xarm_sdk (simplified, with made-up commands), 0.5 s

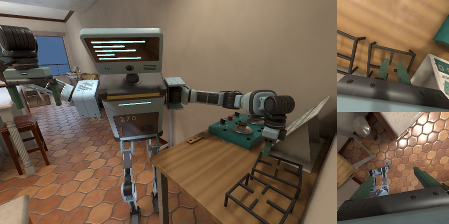R 377 -324 1195, 0 0 -100, 0 -100 0, 110. L 536 523 956, 0 0 -100, -60 80 0, 24. Base. Camera 970 21 1343, -92 19 -35, 21 98 -2
right.set_servo_cartesian([377.4, -324.4, 1194.9, -180.0, 0.1, 0.0])
right.set_gripper_position(850)
left.set_servo_cartesian([536.4, 522.9, 955.5, -180.0, -0.4, -143.1])
left.set_gripper_position(184)
base.move(0.0, 0.0, 0.0)

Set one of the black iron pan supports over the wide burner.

right.set_servo_cartesian([374.4, -324.5, 1195.8, -180.0, 0.0, 0.0])
left.set_servo_cartesian([534.0, 523.0, 956.9, -179.9, -0.2, -143.1])
base.move(20.5, 2.0, 0.1)
